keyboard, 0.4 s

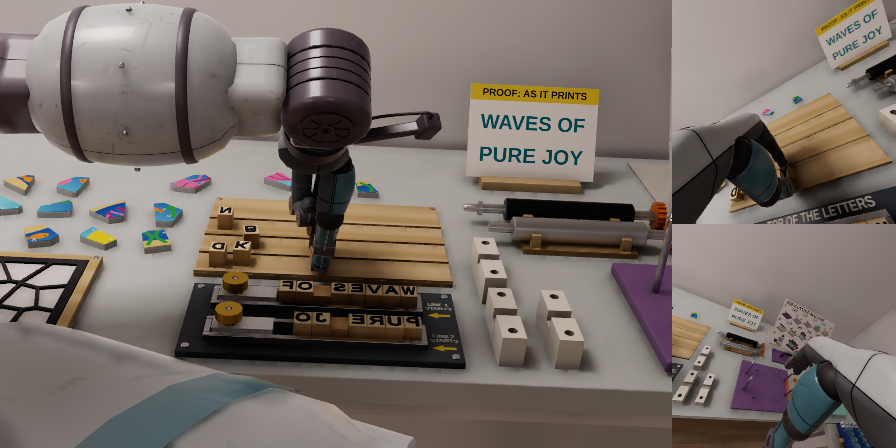R 385 188 651, 0 100 0, 37 0 93, 119, tips 21 -14 152, 30 130 154, 6 130 155. L 3 468 884, 0 100 0, 19 0 -98, 7, tips 21 -39 153, 23 -78 155, 8 -54 93. Camera 502, 2 45 90, 100 -5 0

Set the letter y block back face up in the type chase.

L> a1 r15 s2 e1 x7 thumb 1 -8 -2 index 1 9 -2 middle 0 1 -6
